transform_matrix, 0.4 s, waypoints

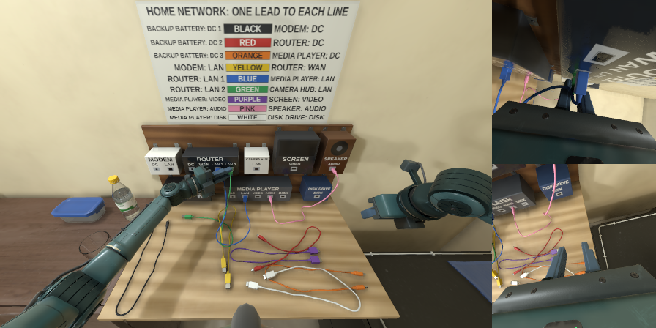R 424 -343 217, 50 0 -87, 0 -100 0, 30. L 638 66 197, 54 -84 3, -2 2 100, 12. Base. Head 0 34. Camera 118 0 589, 83 0 -56, 0 -100 0
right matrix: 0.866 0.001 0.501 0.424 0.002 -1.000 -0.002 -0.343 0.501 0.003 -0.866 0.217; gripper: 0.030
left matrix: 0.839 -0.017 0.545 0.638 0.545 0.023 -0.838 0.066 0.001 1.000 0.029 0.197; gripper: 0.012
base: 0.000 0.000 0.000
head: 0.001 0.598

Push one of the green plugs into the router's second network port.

right matrix: 0.866 0.001 0.500 0.425 0.002 -1.000 -0.002 -0.342 0.500 0.003 -0.866 0.217
left matrix: 0.841 -0.002 0.541 0.638 0.540 0.013 -0.841 0.067 -0.005 1.000 0.012 0.197; gripper: 0.024
base: -0.001 0.000 0.000
